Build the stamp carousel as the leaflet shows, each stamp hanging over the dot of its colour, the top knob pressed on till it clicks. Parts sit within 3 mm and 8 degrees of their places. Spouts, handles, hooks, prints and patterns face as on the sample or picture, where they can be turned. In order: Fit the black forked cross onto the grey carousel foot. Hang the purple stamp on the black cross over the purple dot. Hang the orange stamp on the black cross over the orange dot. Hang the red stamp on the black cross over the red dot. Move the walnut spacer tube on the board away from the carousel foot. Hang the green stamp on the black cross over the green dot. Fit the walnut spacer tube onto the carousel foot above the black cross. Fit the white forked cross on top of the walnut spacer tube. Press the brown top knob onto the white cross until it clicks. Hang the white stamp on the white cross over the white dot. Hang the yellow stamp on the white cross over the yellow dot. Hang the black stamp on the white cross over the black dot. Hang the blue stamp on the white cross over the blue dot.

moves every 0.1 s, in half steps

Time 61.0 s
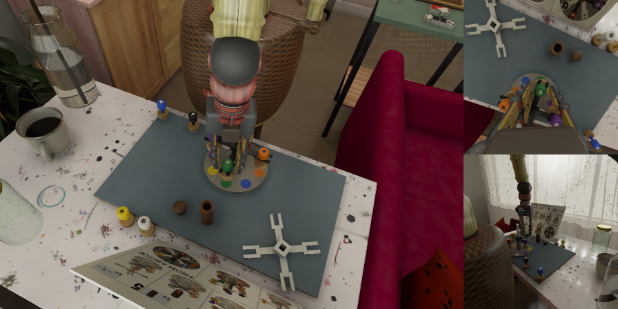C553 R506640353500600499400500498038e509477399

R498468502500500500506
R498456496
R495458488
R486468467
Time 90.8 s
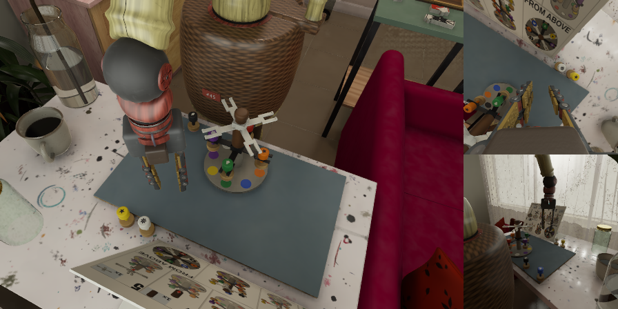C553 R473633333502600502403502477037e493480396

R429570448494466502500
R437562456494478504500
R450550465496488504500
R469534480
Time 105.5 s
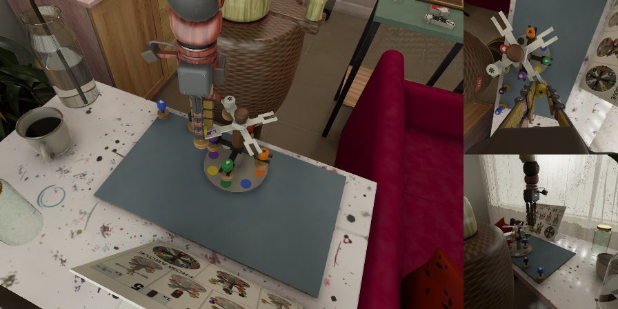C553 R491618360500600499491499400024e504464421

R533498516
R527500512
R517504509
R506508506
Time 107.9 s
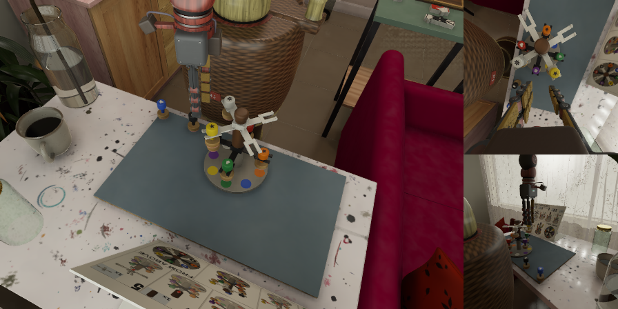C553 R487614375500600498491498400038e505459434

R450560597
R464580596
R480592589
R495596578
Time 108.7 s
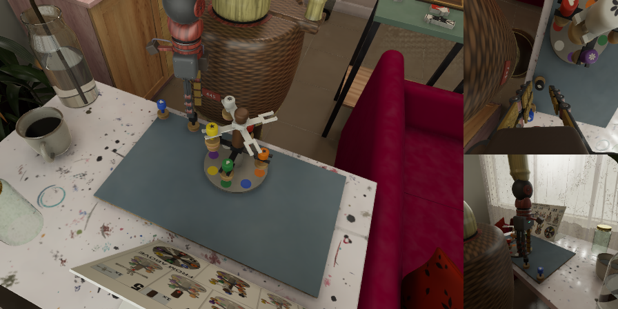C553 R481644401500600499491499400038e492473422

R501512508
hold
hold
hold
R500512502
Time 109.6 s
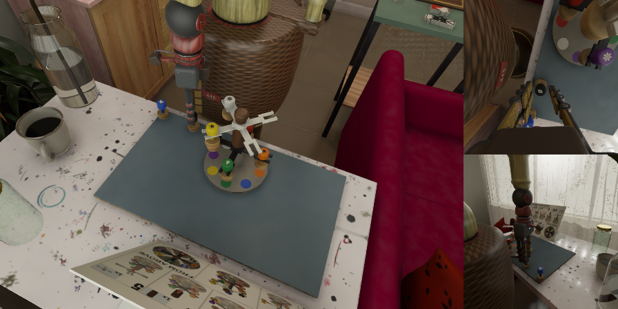C553 R481652402500600499491499400038e489479417

hold
Re502504504
R500498502500500500483
hold
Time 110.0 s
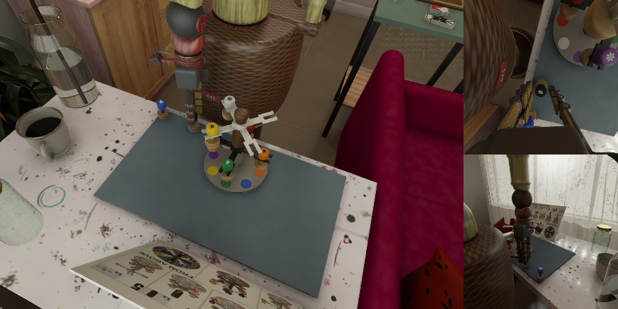C553 R481652402499600499491499400038e489480417

hold
hold
hold
hold
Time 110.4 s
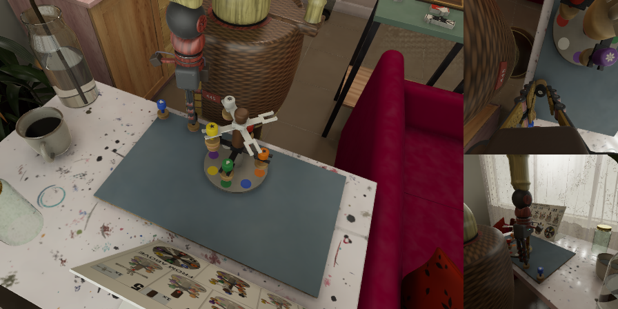C553 R481652402499600499491499400024e489480417

hold
R498496502500500500495
hold
hold
R500498502
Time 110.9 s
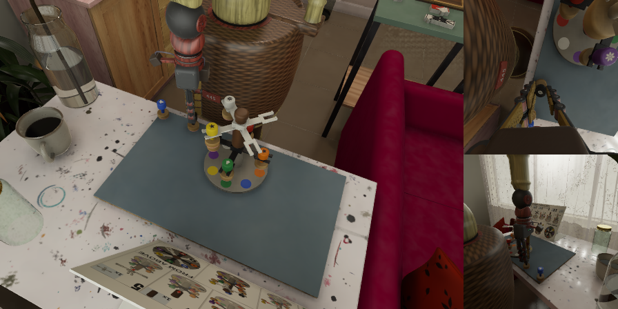C553 R481652402499600499491499400024e489480417

hold
hold
R500482502
R500464500
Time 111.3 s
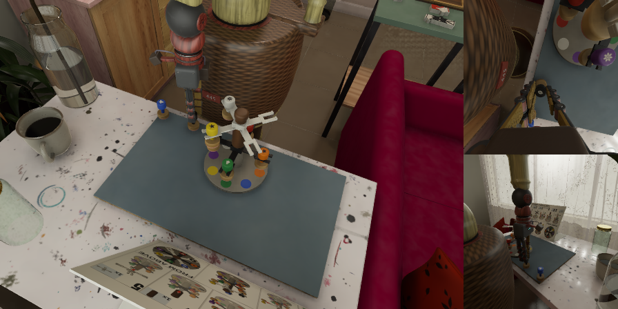C553 R481650402499600499491499400024e489479418

R499436492500506500500
R501416486500514500500
R504400474500532500500
R508396467500550498500
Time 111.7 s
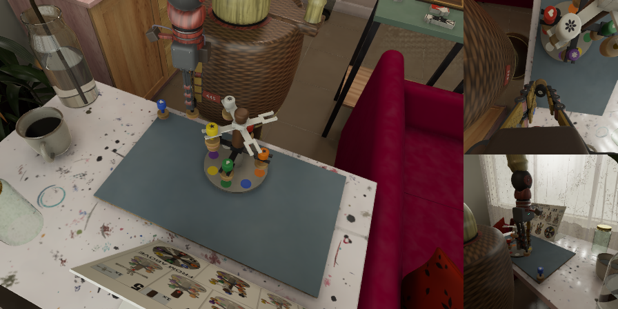C553 R482633398499600499475498403024e498468431

R512398465500568498500
R516406467500578498500
R522414473502584498500
R529418478500586498500
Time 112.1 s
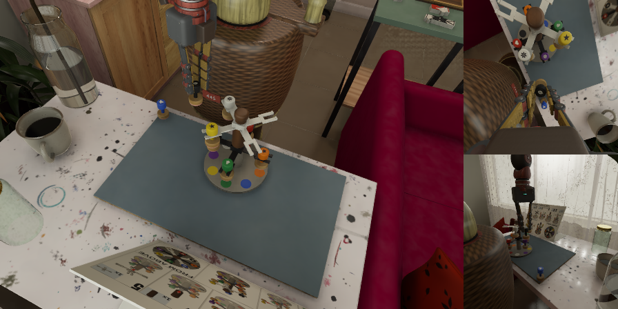C553 R486614391499600499428499431024e507459445

R541426487500588498500
R552436497500590498500
R562450504500592498500
R569462510500594496500
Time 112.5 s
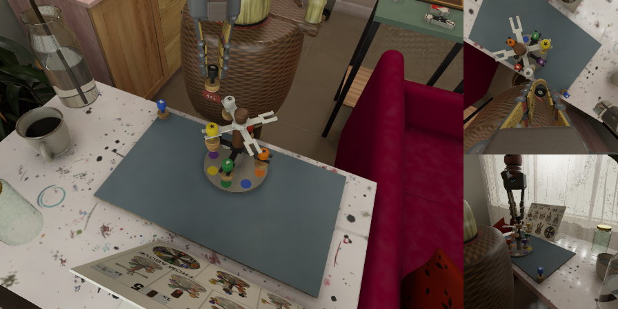C553 R497602390498600499401498488024e512456459

R575476511500594496500
R579488509500594496500
R582500505500592498500
R584506501500590498500
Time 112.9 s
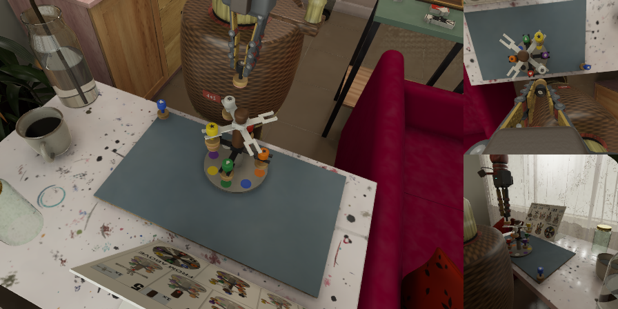C553 R514600392498600499415499552024e512455464

R584514493500588496500
R585520487498586496500
R585528479498582496500
R584534473498572496500
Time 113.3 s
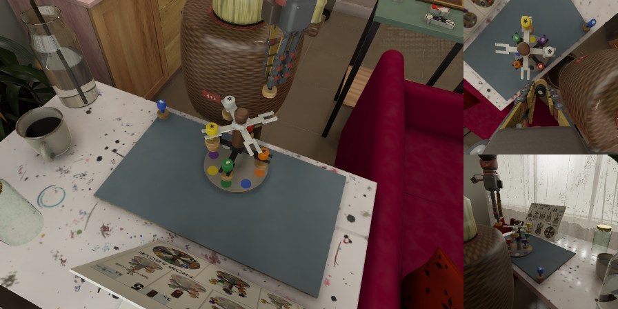C553 R532605388498600499459500591024e514456455

R570542469500556496500
R550542467500542498500
R520542469498528498500
R496536472498516498500
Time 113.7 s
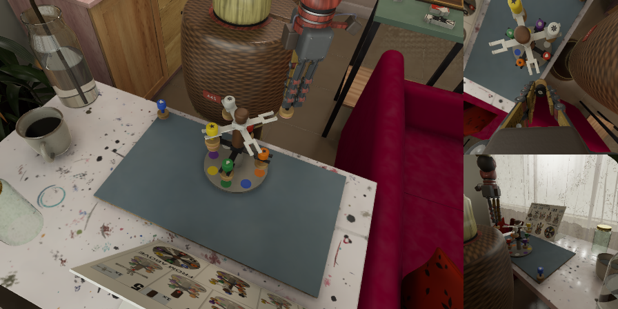C553 R540614381499600500484500599024e520459440

R483526481498508498500
R481516489
R488506497
hold
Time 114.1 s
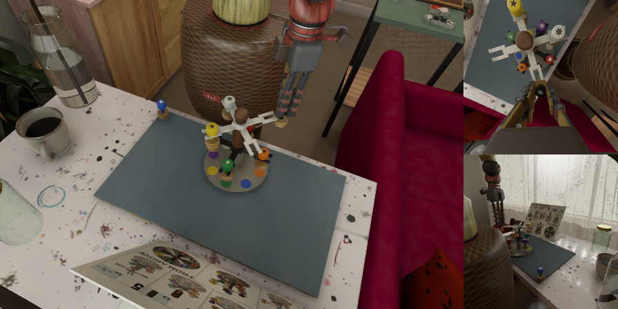C553 R537618378500600499486501599024e520461435

hold
hold
hold
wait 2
R488496501
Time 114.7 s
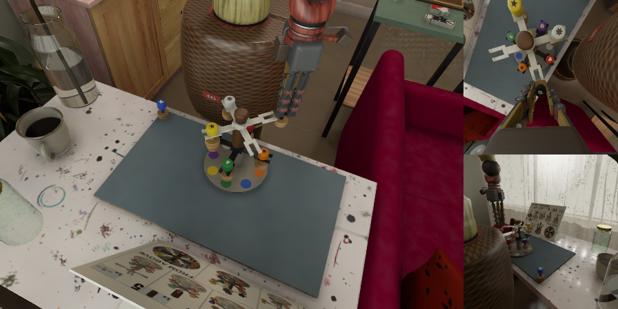C553 R537618378500600499486501599024e520461434

R478496495502502498500
R469496492
R465498490
R465500490
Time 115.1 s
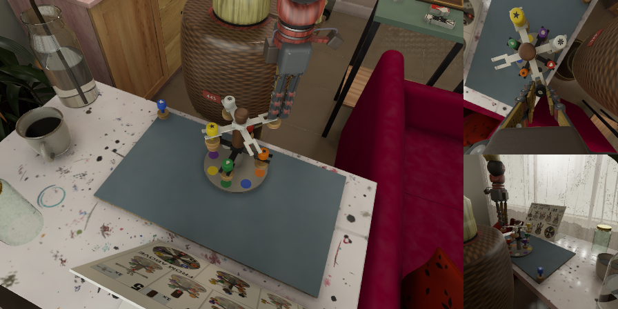C553 R532618376501600500487500599024e518462433

R472502494
R482504497
R492508501
hold
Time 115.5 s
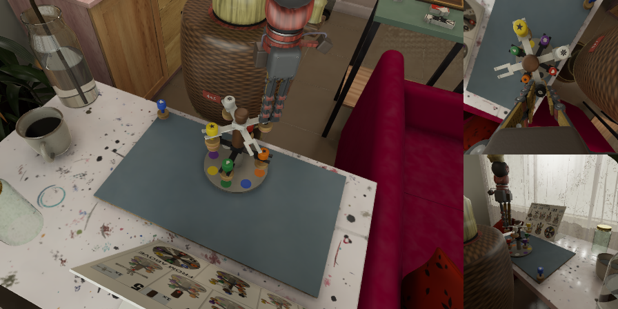C553 R528619375500600500487500599024e518462431

hold
hold
hold
R498498502500500500514
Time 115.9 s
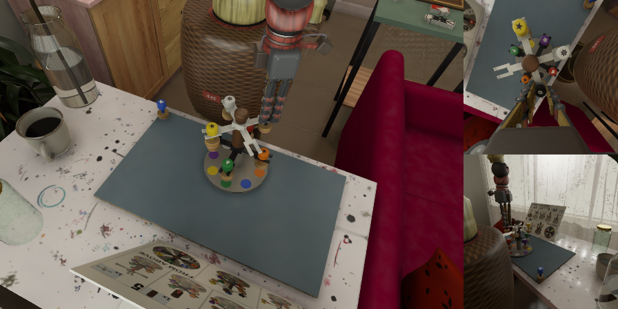C553 R528620375500600500487500599024e518462431

hold
hold
R500496504
hold
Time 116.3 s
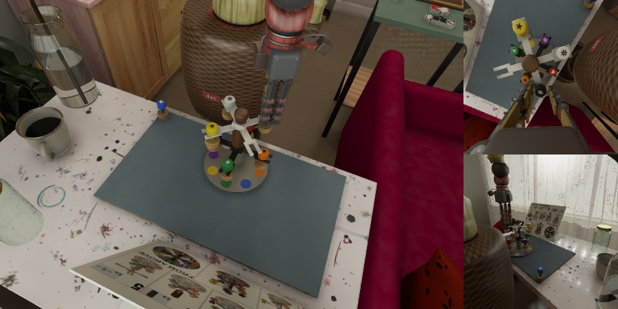C553 R528620375500600500487500599037e518463431

hold
hold
hold
R498482502
R498466502
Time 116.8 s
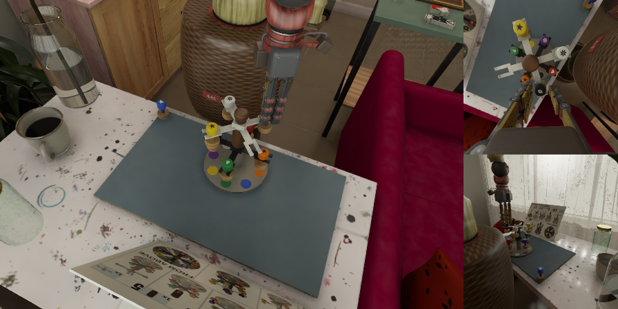C553 R528618375500600500487500599038e517462432

R492446506
R483436515
R462440526
R441456542
